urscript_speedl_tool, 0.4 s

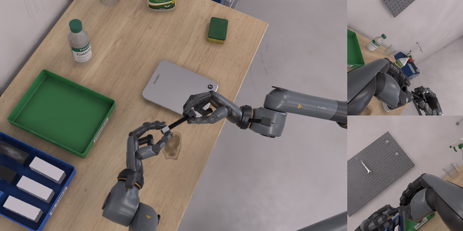R 119 965 477, -90 11 -43, -45 -23 86, 7, tips 17 37 123, 25 60 124, 6 60 124, -14 43 57. L 49 968 432, 83 -1 56, 55 -12 -83, 12, tips 17 -32 123, 25 -60 124, 6 -61 125, -14 -43 56. Camera 1223, 7 89 44, 100 -8 0

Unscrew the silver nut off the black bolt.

speedl(in_tool([0.001, -0.001, 0.001, 0.00, -0.01, -0.01]), a=5) # right
rq_move(254) # right
set_thumb([0.000, 0.000, 0.000]) # right
set_index([0.000, 0.000, 0.000]) # right
set_middle([0.000, 0.000, 0.000]) # right
set_ring([0.000, 0.000, 0.000]) # right
speedl(in_tool([0.000, 0.000, 0.000, 0.00, 0.01, -0.01]), a=5) # left
rq_move(255) # left
set_thumb([-0.002, 0.005, 0.001]) # left
set_index([0.000, -0.006, 0.001]) # left
set_middle([0.000, -0.003, 0.000]) # left
set_ring([0.000, 0.000, 0.000]) # left
